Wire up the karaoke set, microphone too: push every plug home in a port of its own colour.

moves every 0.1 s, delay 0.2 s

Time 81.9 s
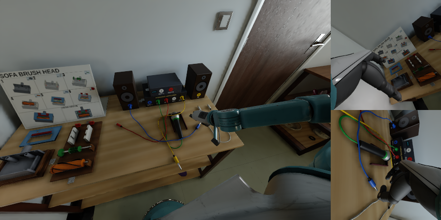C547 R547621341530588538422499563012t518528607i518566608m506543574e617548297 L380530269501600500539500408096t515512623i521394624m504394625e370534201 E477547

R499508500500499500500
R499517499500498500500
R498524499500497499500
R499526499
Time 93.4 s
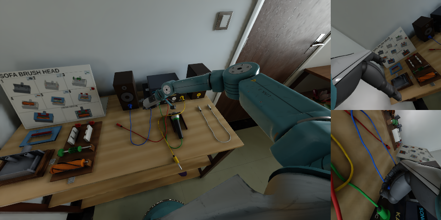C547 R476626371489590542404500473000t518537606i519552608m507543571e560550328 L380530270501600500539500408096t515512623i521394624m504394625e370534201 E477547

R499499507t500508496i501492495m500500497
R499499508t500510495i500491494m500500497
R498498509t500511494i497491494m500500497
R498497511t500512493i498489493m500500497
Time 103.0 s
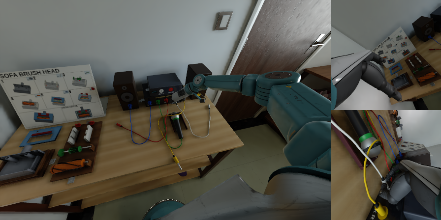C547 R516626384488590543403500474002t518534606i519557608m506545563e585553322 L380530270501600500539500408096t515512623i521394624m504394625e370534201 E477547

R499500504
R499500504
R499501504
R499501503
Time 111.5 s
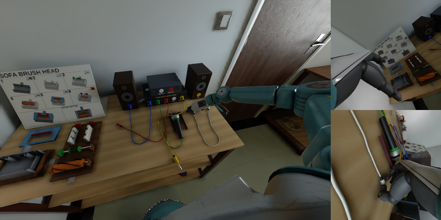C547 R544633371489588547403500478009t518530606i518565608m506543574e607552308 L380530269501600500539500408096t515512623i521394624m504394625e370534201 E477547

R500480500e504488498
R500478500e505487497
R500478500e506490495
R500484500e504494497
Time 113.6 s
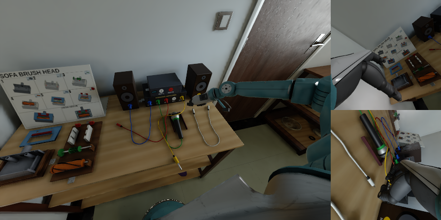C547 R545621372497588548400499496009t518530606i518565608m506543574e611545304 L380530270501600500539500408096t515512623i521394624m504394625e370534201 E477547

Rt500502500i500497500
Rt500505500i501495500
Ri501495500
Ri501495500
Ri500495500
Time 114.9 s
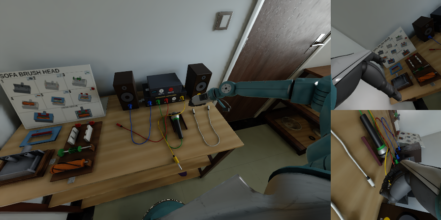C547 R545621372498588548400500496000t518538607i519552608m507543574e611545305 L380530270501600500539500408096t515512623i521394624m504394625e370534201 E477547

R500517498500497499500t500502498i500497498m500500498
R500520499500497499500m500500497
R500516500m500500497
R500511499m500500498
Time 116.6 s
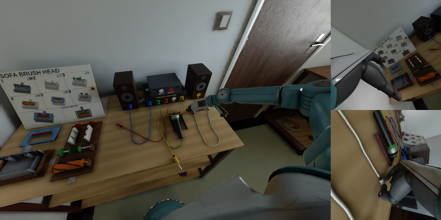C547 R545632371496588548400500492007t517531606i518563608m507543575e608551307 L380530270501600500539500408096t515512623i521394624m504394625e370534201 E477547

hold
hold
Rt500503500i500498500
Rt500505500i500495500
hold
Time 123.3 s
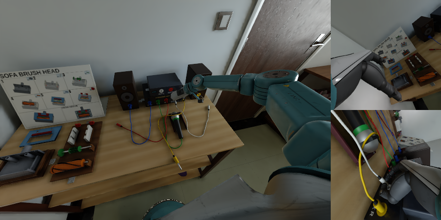C547 R515626387492590544402501481001t518535606i519557608m507545563e584553322 L380530270501600500539500408096t515512623i521394624m504394625e370534201 E477547

R500501503498500500500e492498504
R500500504e495498502
R499498505
R499498504
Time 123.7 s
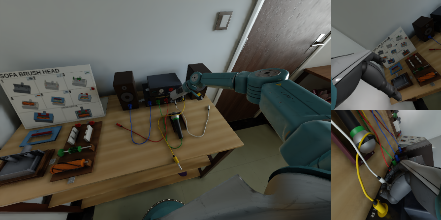C547 R515626388494593537402501481001t518535606i519557608m507545563e579553324 L380530270501600500539500408096t515512623i521394624m504394625e370534201 E477547

R499498504
R499498503
hold
hold
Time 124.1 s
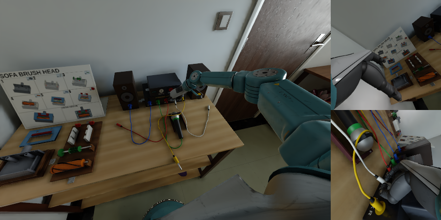C547 R515626389494593537402501481001t518535606i519557608m507545563e577553325 L380530270501600500539500408096t515512623i521394624m504394625e370534201 E477547

R501499498t500505498i501495497
R502497495t500506497i501494496
R506493490t500503498i500496497
R511488486500500500500
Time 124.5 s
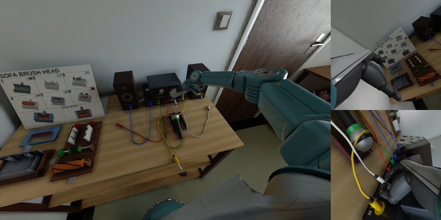C547 R515625389494593537402501481001t518535606i519557608m507545563e578552325 L380530270501600500539500408096t515512623i521394624m504394625e370534201 E477547

R521485482502499501500t500503499
R529484479503499501500i501496498
R537489478504499501500
R541498479504498501500t500504499
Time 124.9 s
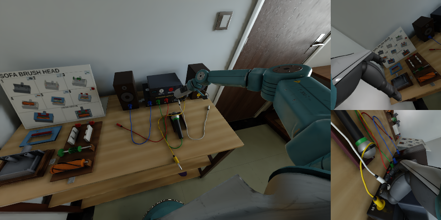C547 R522620382493592539402501480001t518535606i518557607m507545563e587548321 L380530270501600500539500408096t515512623i521394624m504394625e370534201 E477547

R539511481504498501500e533502475
R533521484503498501500e523506480
R524527488502499501500e513509487
R515527493
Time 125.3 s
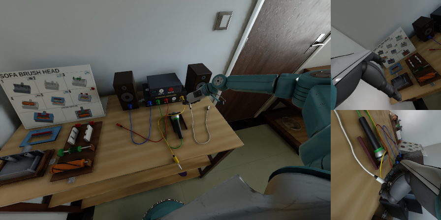C547 R538621374491589545402501478001t518535607i519557608m507545563e604546311 L380530270501600500539500408096t515512623i521394624m504394625e370534201 E477547

R507522497
R503517499
R500511499
R500507500t500503498i500497498
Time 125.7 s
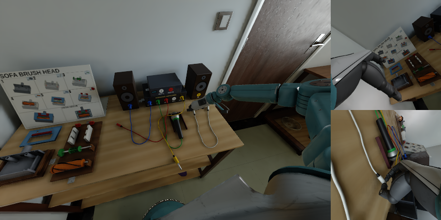C547 R544631371490588546403500478002t518535607i519557608m507545563e607551308 L380530270501600500539500408096t515512623i521394624m504394625e370534201 E477547

R500502500501499500500t500501499i500499499
R500501500t500499500i500501500
R500500500500500500500i500502500
Rt500498500i500503500
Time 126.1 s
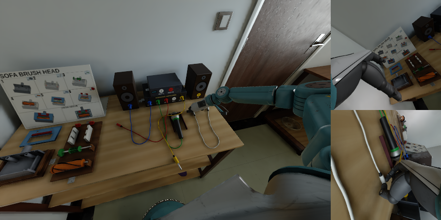C547 R544634371489588547403501477002t518535607i518557607m507545563e606553308 L380530270501600500539500408096t515512623i521394624m504394625e370534201 E477547

Rt500497500i500503500
Rt500495501i499505500m500499502
Rt500496500m500499506
hold
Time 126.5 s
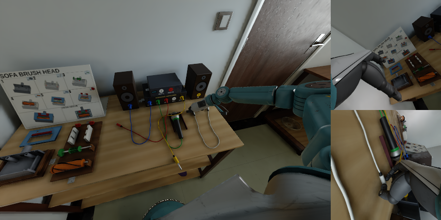C547 R544634371489588546403501477006t518532607i518561607m507545563e606553308 L380530270501600500539500408096t515512623i521394624m504394625e370534201 E477547

Rm499500506
Rm499500506
hold
Rm500500502
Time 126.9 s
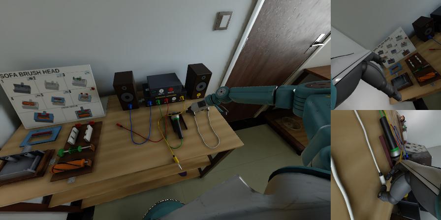C547 R544634371489588546403500477010t518529607i518564607m506544570e606553308 L380530270501600500539500408096t515512623i521394624m504394625e370534201 E477547

Rm500500501
Rm500500501
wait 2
R500499500
hold
R500498500
R500496500
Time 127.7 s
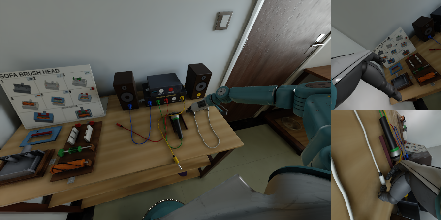C547 R544633371489588547403500477010t518529607i518564607m506544574e606553308 L380530270501600500539500408096t515512623i521394624m504394625e370534201 E477547

R500492500
R500486500
R500480500
R500478500
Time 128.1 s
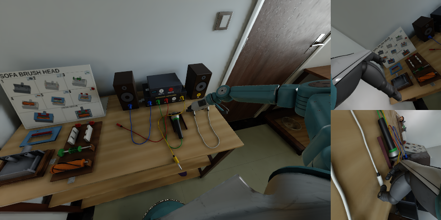C547 R544631371490588547403501477010t518529607i518564607m506544574e607552308 L380530270501600500539500408096t515512623i521394624m504394625e370534201 E477547

R500479500
R500484500
R500489501
hold
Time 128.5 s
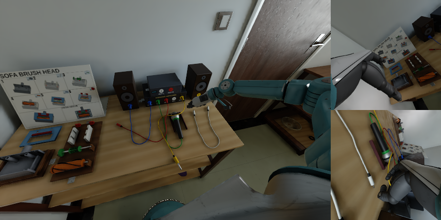C547 R544622371490588547403501477010t518529607i518564607m506544574e609548306 L380530270501600500539500408096t515512623i521394624m504394625e370534201 E477547

R499498500
hold
R500500500
R501501500500501500500
R501501499500503500500
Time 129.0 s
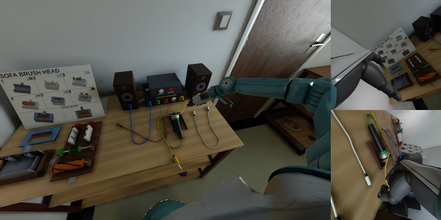C547 R543620371490588547403501477010t518529607i518564607m506544574e610547306 L380530270501600500539500408096t515512623i521394624m504394625e370534201 E477547

R501501497500506500500e502495499
R502502496500510500500
R503502495500512500500
R503502495500510501500
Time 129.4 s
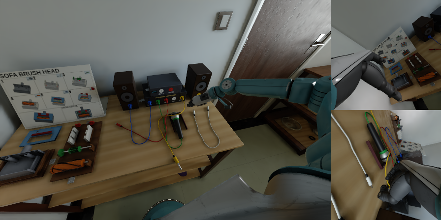C547 R544620371493588547401501484010t518529607i518564607m506544574e611546305 L380530270501600500539500408096t515512623i521394624m504394625e370534201 E477547

R501501496500508501500
hold
hold
hold
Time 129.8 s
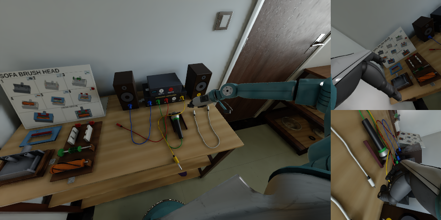C547 R545621369499588548400500497010t518529607i518564607m506544574e613544303 L380530269501600500539500408096t515512623i521394624m504394625e370534201 E477547

Rt500503500i500498501
Rt500505500i501495501
Ri501495500
Ri501494500
Rt500502500i500494500
Ri500495500
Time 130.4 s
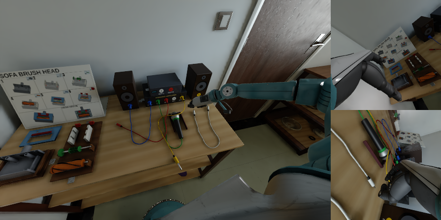C547 R545621369499588548400500498004t518533607i518561608m506544574e613544303 L380530269501600500539500408096t515512623i521394624m504394625e370534201 E477547

Rt500502500i501494500
Rt500503499i501495499
hold
Rt500503500
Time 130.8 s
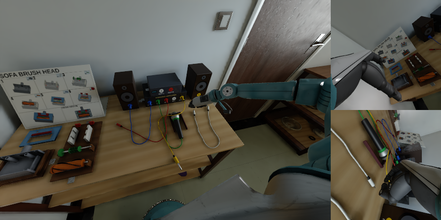C547 R545621369499588548400500497000t518535607i519555609m506544574e613544303 L380530269501600500539500408096t515512623i521394624m504394625e370534201 E477547

R501501500500501500500t500503500
R501505499500502500500t500504500
R500511498501503500500t500505500
R500517497501503500500t500501499i500499499
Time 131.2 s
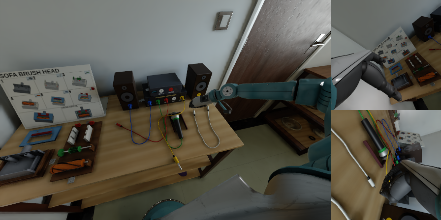C547 R545621369499588548400500498000t518538607i519551608m506544574e613544303 L380530269501600500539500408096t515512623i521394624m504394625e370534201 E477547

R500519498500503500500t500501498i500497498m500500498
R500516499t500501498m500500497
R500510499500501499500
R500505500t500499500i500501500m500500499
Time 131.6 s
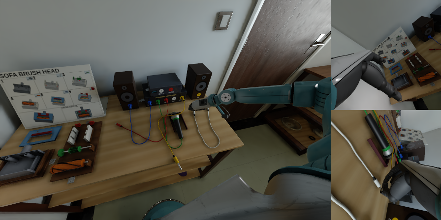C547 R545627368501588548400500502000t517540606i519552608m506544574e612545304 L380530269501600500539500408096t515512623i521394624m504394625e370534201 E477547

Rt500495500i499507500m500500502
R500500500t500492502i498511500
Rt500493500i498510500m500500502
Rt500495500m500500501
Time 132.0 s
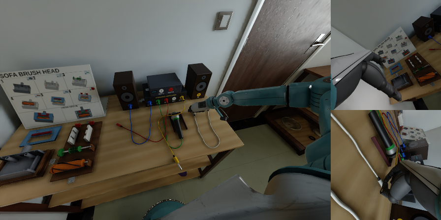C547 R545630368502588548400501503000t517538606i519553607m506544572e610546305 L380530269501600500539500408096t515512623i521394624m504394625e370534201 E477547

Rm500500501
Ri500501500
R500501500
R500505500
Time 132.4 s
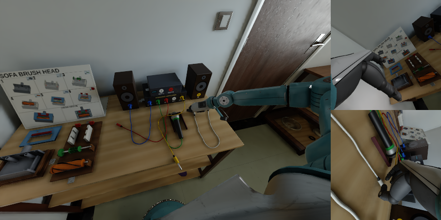C547 R545630368502588548400501503007t517531606i518563607m506544574e611546305 L380530269501600500539500408096t515512623i521394624m504394625e370534201 E477547

R500510500
R500511500
R500508500
hold
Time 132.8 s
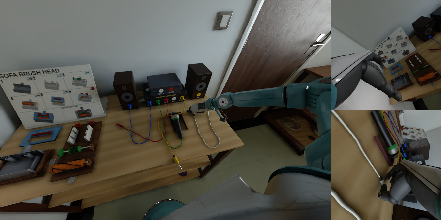C547 R545633368502588548400501503008t517531606i518563607m506544574e610547306 L380530269501600500539500408096t515512623i521394624m504394625e370534201 E477547

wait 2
Rt500505500i500496500
hold
Ri500495500
Ri500495500
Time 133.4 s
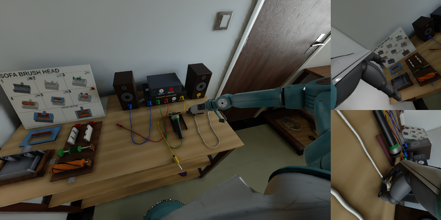C547 R545634368502588548400501503007t517531606i518563607m506544574e609548306 L380530269501600500539500408096t515512623i521394624m504394625e370534201 E477547

Rt500498499i500499499
R501501500t501502498i501497498m500500498
Rt501506496i501494496m500500497
Rt501507496i501493496m500500497
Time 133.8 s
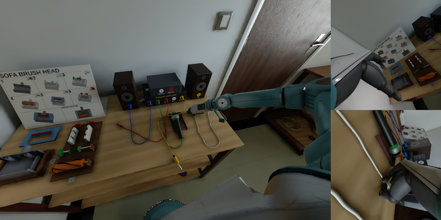C547 R545634368502588548400501503002t517534606i518559608m506544574e609548306 L380530269501600500539500408096t515512623i521394624m504394625e370534201 E477547

R500500500t501508497i501492497m500500497
Rt501505498i501494498m500500497
Rt500503499i500497499m500500497
Rm500500497
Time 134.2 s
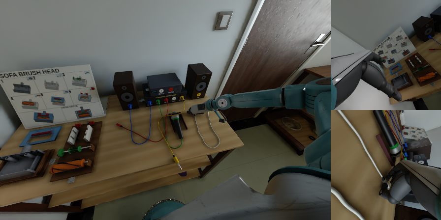C547 R546634368502588548400501503001t518535605i518558607m506544571e609548306 L380530269501600500539500408096t515512623i521394624m504394625e370534201 E477547

Rm500500497
R500499500m500500497
R501496500
R499490501i501496499m500500497
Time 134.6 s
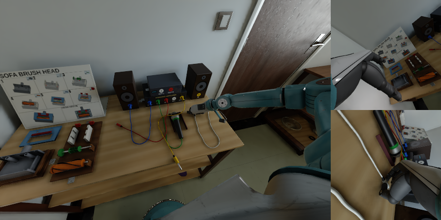C547 R546634368502588548400501503001t518535606i518558607m506544566e609548306 L380530269501600500539500408096t515512623i521394624m504394625e370534201 E477547

R496483502500499500500
R490478504500497500500
R483474508499495500500
R473476512498492500500
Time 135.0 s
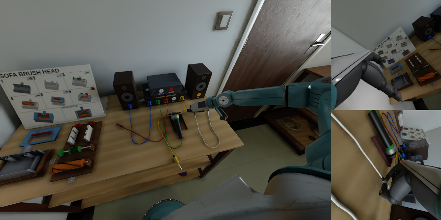C547 R545629368502588548400501502001t517535606i519558608m506544563e610546305 L380530269501600500539500408096t515512623i521394624m504394625e370534201 E477547

R464481516498489500500
R459492519498487500500
R459504520498487500500t501504498i501496497m500501500
R465511519499489500500t501505498i501495497
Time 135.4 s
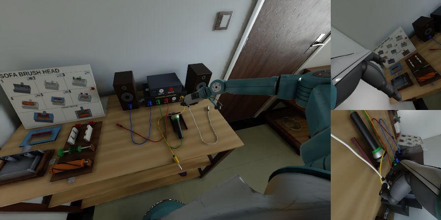C547 R532620374495589546401501489001t517535606i519557608m506544563e605546310 L380530269501600500539500408096t515512623i521394624m504394625e370534201 E477547

R473514516499493500500t501506498i501494497
R483512512500496500500t501507497i501493496
R492507508500498500500t501508497i501492496
R497503505t501507497i501493496
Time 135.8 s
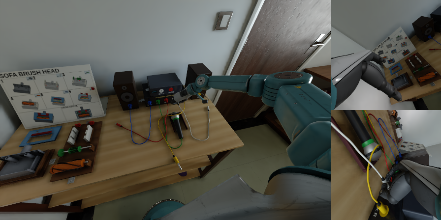C547 R518625381489590542403500475001t518535606i519557608m506545563e590552320 L380530269501600500539500408096t515512623i521394624m504394625e370534201 E477547

R499501502t500504499i500495498m500500499
Ri500496498
hold
Rt501504498
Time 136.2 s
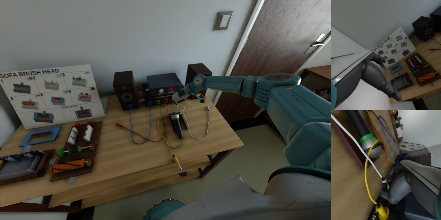C547 R516626383489590542404500474001t518535606i519557608m506545563e586555321 L380530270501600500539500408096t515512623i521394624m504394625e370534201 E477547

R500500501m500500501
R500500503
R500501504
R499501504
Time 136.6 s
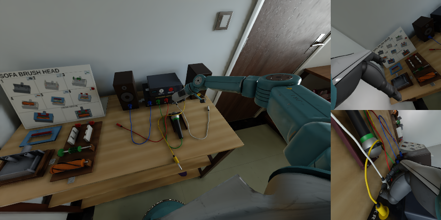C547 R516626383489590543403500474001t518535606i518557608m506545563e586555321 L380530269501600500539500408096t515512623i521394624m504394625e370534201 E477547

R499500504
R499500504
R499499503
R499499503
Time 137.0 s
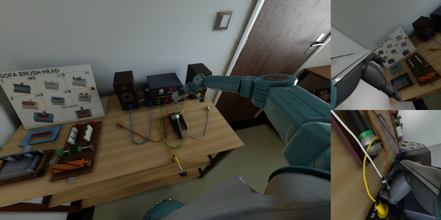C547 R516626385489590542403500474002t518535606i518557608m506545563e584555322 L380530269501600500539500408096t515512623i521394624m504394625e370534201 E477547

R499499503
hold
hold
R500499503t500506498i501494496
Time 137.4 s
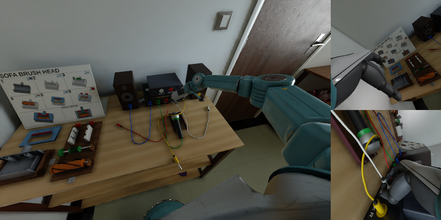C547 R516626386489590542404500474002t518535606i518557608m506545563e583556322 L380530269501600500539500408096t515512623i521394624m504394625e370534201 E477547

R499499505t501510496i502491494m500500501
R498500506t501513493i503487491
R498500507t501515492i503486491m500501500
Rt501517491i503484490m500500499
